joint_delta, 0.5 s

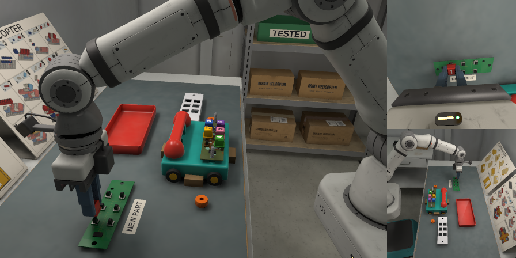R joints -6 37 79 0 64 17, 674 65 67, -1 0 -100, -19 -98 0, 18. Torso joints 391. Camera 547 510 464, -9 -86 -49, -100 10 2

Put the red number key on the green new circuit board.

R499513516500471501492
